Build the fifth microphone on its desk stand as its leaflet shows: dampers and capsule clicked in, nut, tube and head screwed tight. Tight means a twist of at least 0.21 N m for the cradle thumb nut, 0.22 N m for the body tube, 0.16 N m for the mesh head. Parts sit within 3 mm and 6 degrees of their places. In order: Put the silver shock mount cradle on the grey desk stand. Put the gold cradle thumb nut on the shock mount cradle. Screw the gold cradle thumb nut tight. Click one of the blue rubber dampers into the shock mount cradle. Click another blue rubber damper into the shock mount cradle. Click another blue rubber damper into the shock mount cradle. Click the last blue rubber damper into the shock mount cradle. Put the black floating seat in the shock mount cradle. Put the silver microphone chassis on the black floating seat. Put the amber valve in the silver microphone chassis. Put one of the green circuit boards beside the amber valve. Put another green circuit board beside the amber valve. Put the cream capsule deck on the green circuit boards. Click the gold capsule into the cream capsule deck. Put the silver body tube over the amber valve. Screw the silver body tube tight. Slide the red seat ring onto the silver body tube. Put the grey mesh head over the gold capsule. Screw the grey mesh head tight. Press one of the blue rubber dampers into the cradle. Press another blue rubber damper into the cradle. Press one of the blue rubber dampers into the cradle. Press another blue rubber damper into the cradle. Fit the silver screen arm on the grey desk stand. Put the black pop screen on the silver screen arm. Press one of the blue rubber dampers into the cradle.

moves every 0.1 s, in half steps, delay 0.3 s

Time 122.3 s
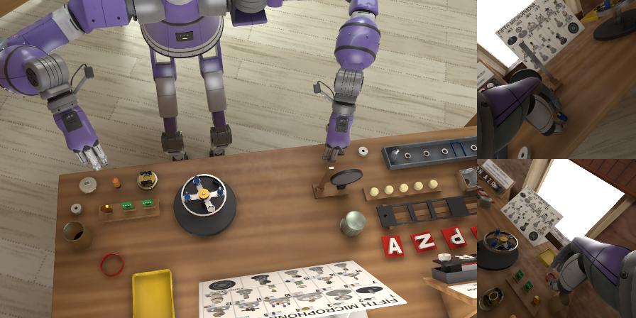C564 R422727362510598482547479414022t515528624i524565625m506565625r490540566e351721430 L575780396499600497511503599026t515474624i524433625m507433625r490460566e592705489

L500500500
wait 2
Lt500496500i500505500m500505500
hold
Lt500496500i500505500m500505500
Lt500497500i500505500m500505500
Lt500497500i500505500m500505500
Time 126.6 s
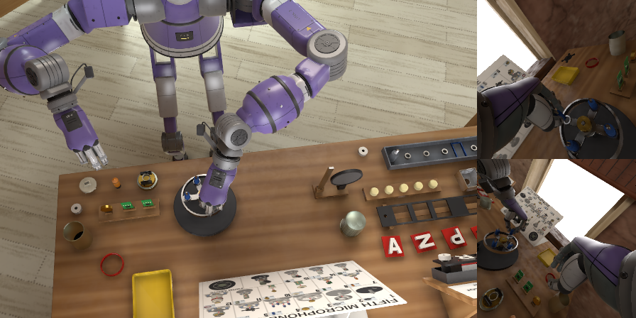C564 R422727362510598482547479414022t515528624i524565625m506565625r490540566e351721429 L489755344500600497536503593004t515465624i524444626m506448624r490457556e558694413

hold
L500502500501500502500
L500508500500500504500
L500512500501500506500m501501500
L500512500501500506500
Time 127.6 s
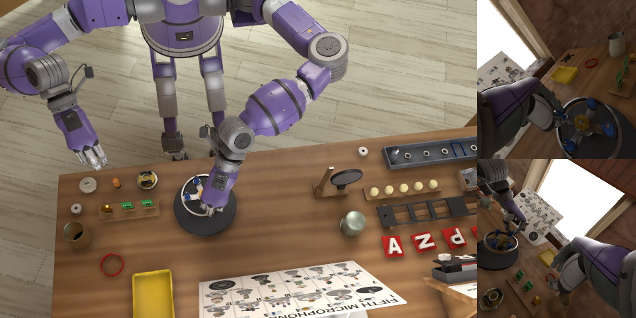C564 R422727362510598482546479414022t515528624i524565625m506565625r490540566e351721430 L489759344495600498536504593004t515465624i524444626m506447625r490457556e559697413

L498516501t501488496i498511496m500502499
L498516501
L499516503
L500500500500500500500t502486496i497511496m500503499
Lt502486495i496512495
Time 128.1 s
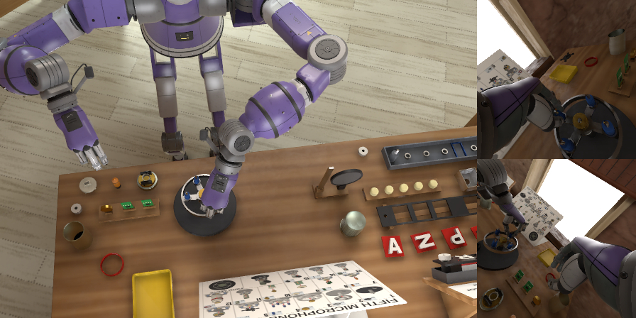C564 R422727362510598482547479414022t515528624i524565625m506565625r490540566e351721430 L489761344495600497536504593004t515465624i525444626m506447624r490457556e559698413

hold
hold
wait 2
Lt501488496i498510496m500501499
Rt499495502i499507502m500496497
Rt499482503i497521503m499483484 Li498511496
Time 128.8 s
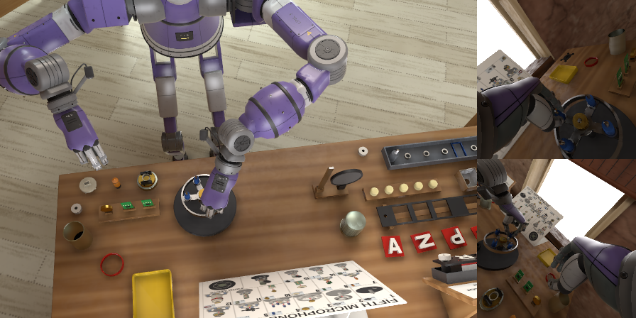C564 R422727362510598482547479414022t515528624i524565625m506565625r490540566e351721430 L489761344495600497536505593004t515465624i524444626m506448625r490457556e559698413

Rt500469501i494532500m499480468
Rt501467497i495531496m500485459
Rt501476496i494520495m501494470
Rm501499483
Ri498503499m500500493
hold
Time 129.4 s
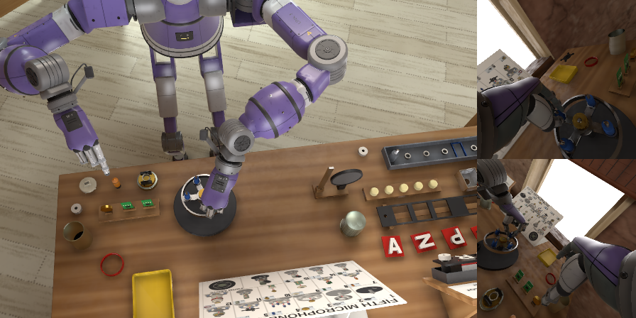C564 R422727362510598482547479414061t515496625i518600625m505544586r490540566e351721430 L489761344495600497536504593004t515464624i525444626m506447624r490457556e559698413

Lt501489497m500501500
Lt501490497
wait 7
R496512477501504502500t500505501i500495501 Lt501490497i497510496m500500501
R494526451503508501500t500512502i500487502 Lt501496499i498505498m500500501
R491542421505514502500t500515501i500483497 Lt500501500i500499500m500500499
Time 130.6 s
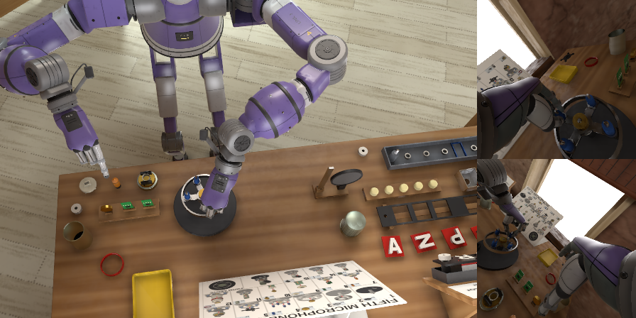C564 R422727362510598482547479414072t515488623i515606623m506544575r490540566e351721430 L489761344495600497536504593004t515465624i525444626m506447625r490457556e559698413

R488550404506520503500t500513497i500485493 Lt500501500m500499499
R487556393509524504500t500510491i500487485 L500500500t500502500i500498500m500498500
R485558390509528504500t500511484i501489486 L500496500t500502500i500498500m500497501
R486558387509530504500t500509486i501490491 L500474500t500504500i500496500m500495501
R486558387509532504500t500511490i501490497 L505452504t500506500i499492499m500487500r500502504
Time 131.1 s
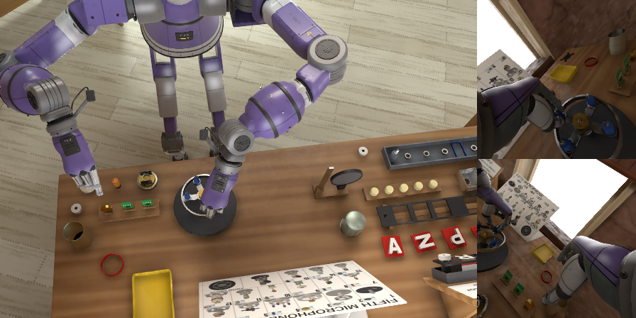C564 R420736345507599485537484408045t516505623i516585619m506544575r490540566e361729418 L489761344496600497536504593007t515466624i525442626m506447624r490457556e559698413

R486558387509532504500t501512496i500494499 L529434520498498501500t500504500i499494499m500489500r500503506
R486560387509530504500t501510499i500495500 L561432540496494500500t500501500m500493500r500503507e561464553
R486560391508526502500t500503500i500499500 L583440557494492501500m500499500r500501506e577468574
R487562400505524502500t500499499i501496499m501500498r500500499 L590450565492492502500m500501500e579480587
R487560423504518503500t500498500i500497500m501500500r500500501 L594454567491490500500r500499503e582492601
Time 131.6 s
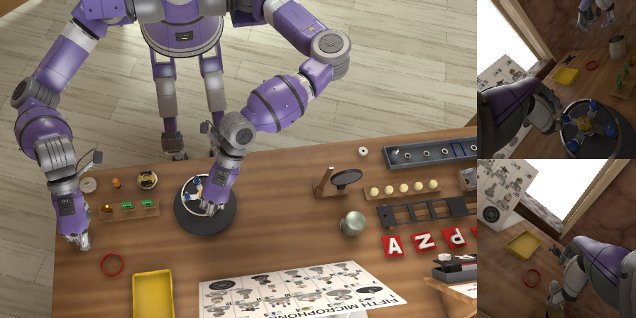C564 R416750320502600494514494401022t516520607i517571608m506544575r490540566e376732405 L491753346495600496535505593022t514472624i524435625m506436625r490459559e562694416

R492550452501512502500t501502500 L595458566491490500500e571498605
R494530476t501504500m500500501r500500501 L596458568491490500500
Rt500501500i500499500 L596458568491490500500
R499502498t500503499i501495498m500500498r500500498 L594460567493490499500
Rt500501500i500499500m499500500r500500499 L589462563494492501500
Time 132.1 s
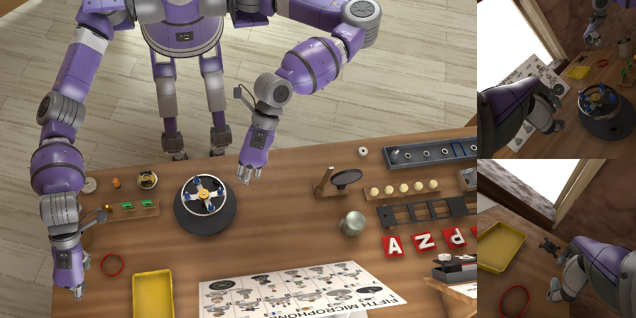C564 R414765298500600501497501400017t517524607i517567608m507543574r490540566e395728393 L514739361495599488527513595022t515471624i524434625m506435625r490460566e582690439

Rt500502499i500498499 L574468553496494500500
Rt500501500i499502501m500500501r500500501 L558476539
L532486521
hold
Ri500501500
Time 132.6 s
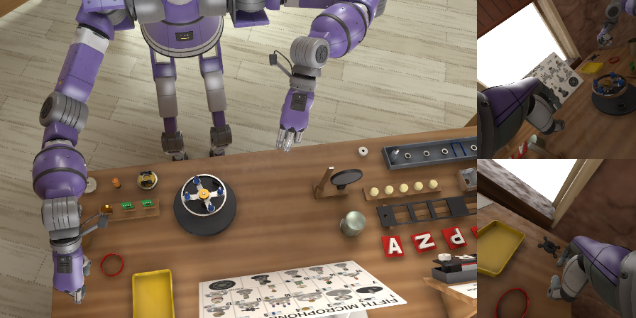C564 R414766297500600500496500400011t517527606i518564607m506543574r490540565e396728393 L537729377495598480520521596022t515471624i524434625m506435625r490460566e592695468

hold
B501500500
B509500500
R500500500 B523499500
B540498500
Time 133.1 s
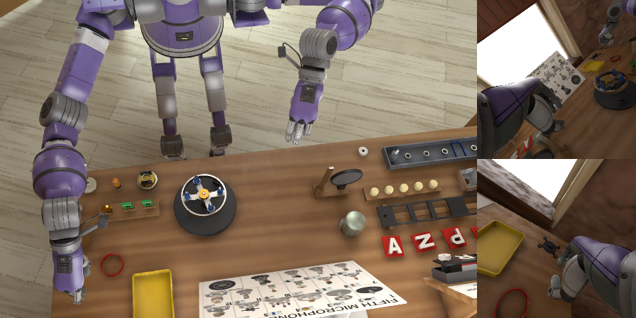C564 R413766297500600500496500400012t517528606i517566608m506543574r490540566e396728393 L541727380496598480520520596022t515471624i524434625m506435625r490460566e593696472

B552498500
B558498500
B556498500
B548498500
B534499500
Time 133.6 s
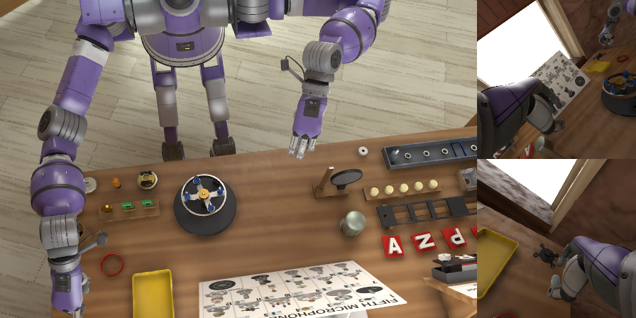C564 R415766280500600500496500400012t517528606i517566608m506543574r490540566e398728373 L542727363496598480520520596022t515471624i524434625m506435625r490460566e595696452

B518500500
hold
hold
hold
hold
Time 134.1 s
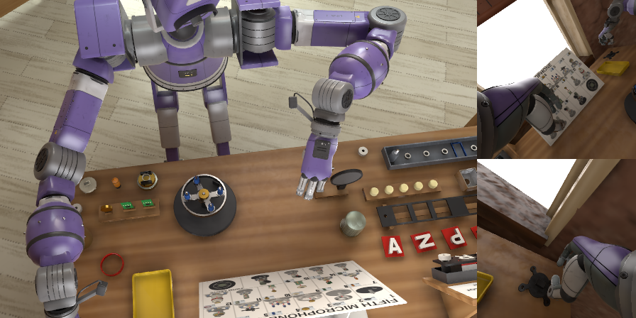C564 R418767260500600500496500400012t517528606i517566608m506543574r490540566e400728357 L545728343496598481520520596022t515471624i524434625m506435625r490460566e597696437

hold
hold
hold
R502528499
R500558496
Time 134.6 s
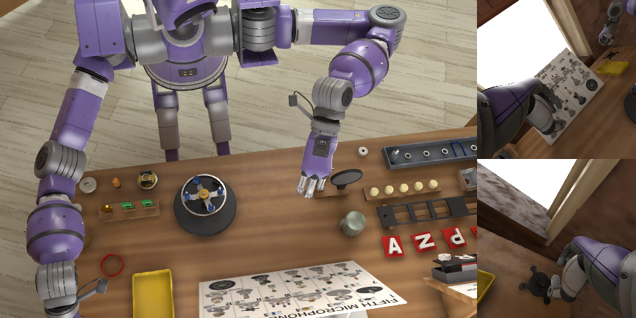C564 R418766262500600500496500400012t517528606i517566608m506543574r490540566e400728358 L545727345496598480520520596022t515471624i524434625m506435625r490460566e597696438

R501574497
R502568499
R500544500
R500518500
hold
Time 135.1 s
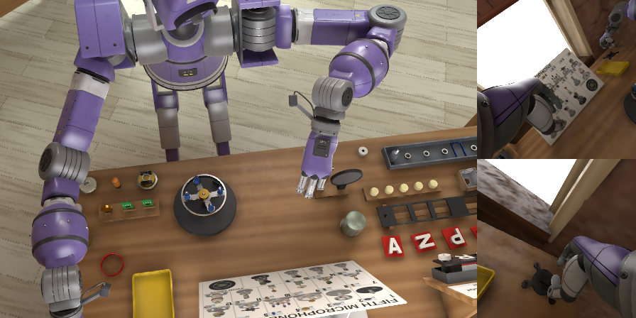C564 R418775261500600500496500400012t517528606i517566608m506543574r490540566e402731358 L545727345496598480520520596022t515471624i524434625m506435625r490460566e597696437

hold
hold
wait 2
R500516500
R500530500500502500500
R500534500
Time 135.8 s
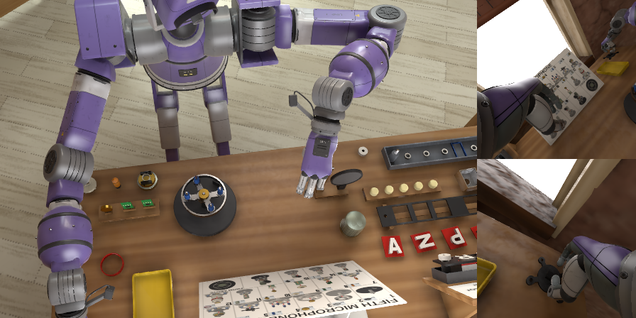C564 R418781261500600500496500400012t517528606i517566608m506543574r490540566e403733359 L545727345496598480520520596022t515471624i524434625m506435625r490460566e597696437

R499524498
R499514498
hold
R500500500
hold
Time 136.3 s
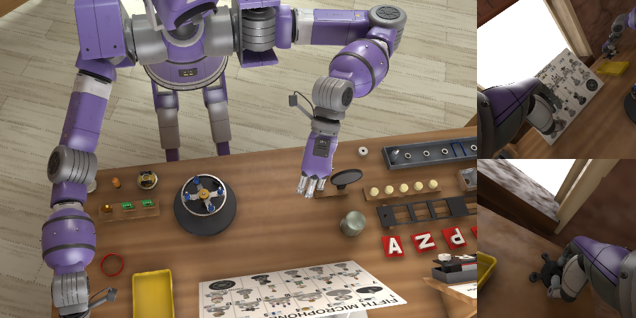C564 R418787261500600500495500400012t517528606i517566608m506543574r490540566e405734359 L545727345496598480520520596022t515471624i524434625m506435625r490460566e597696437

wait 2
Rt500505500i500495500
hold
Ri501495500
Ri501495500
Rt500499500i500499500
Rt501500499i501497498m500500499r500500499
